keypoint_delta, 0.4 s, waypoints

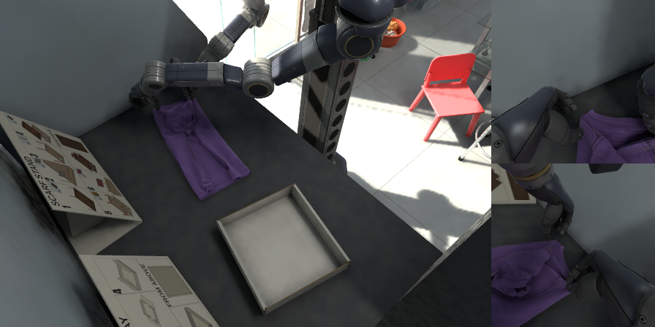R -242 943 972, -10 96 -25, -93 0 36, 0, tips 15 39 125, 21 51 126, 4 51 126, -13 47 122, -28 49 109. L -369 926 921, 3 100 4, 80 0 -60, 36, tips 15 -21 124, 21 -72 125, 4 -73 125, -13 -73 122, -28 -75 109. Base. Camera 1738, -3 82 58, 100 4 0

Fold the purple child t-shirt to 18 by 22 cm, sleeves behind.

R499499501502500499501500497t502519492i499490496m500495498r500501500l500501500 L500507502502499495496499501t500500500i500500500m500500500r500500500l500500500 B500500500
